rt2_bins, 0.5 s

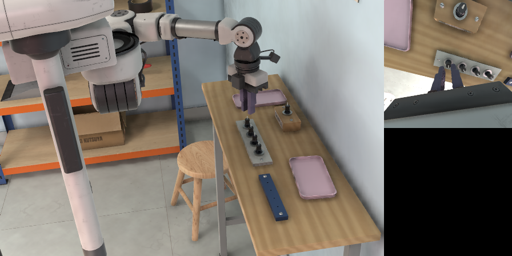R 612 125 872, 1 0 -100, 33 -94 0, 15. Base. Camera 120 -1015 1579, 23 82 -52, 95 -31 -7

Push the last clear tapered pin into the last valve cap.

0 116 124 179 128 128 128 219 128 128 128
